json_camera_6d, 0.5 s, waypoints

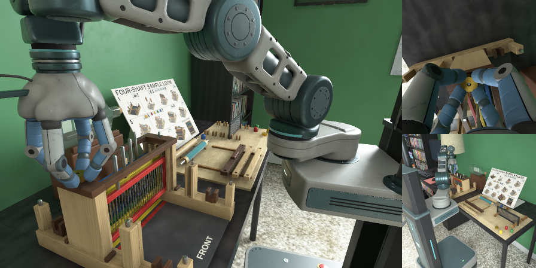R -203 62 375, -2 95 32, -10 -32 94, 19, tips 0 -19 157, 19 0 157, 0 19 157, -19 0 157. Base. Camera 388, 2 -94 -33
{"arm": {"position": [-0.203, 0.062, 0.375], "rotation": [-0.995, 0.018, -0.103, -0.103, -0.323, 0.941], "gripper": 0.019, "thumb": [0.000, -0.019, 0.157], "index": [0.019, 0.000, 0.157], "middle": [0.000, 0.019, 0.157], "ring": [-0.019, 0.000, 0.157]}, "base": [0.000, 0.000, 0.000]}

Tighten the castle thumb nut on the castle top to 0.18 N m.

{"arm": {"position": [-0.203, 0.059, 0.374], "rotation": [-0.586, -0.270, 0.764, 0.810, -0.172, 0.561], "gripper": 0.004, "thumb": [0.000, 0.015, 0.134], "index": [-0.028, 0.000, 0.117], "middle": [0.000, -0.028, 0.116], "ring": [0.027, 0.000, 0.115]}, "base": [0.000, 0.000, 0.000]}
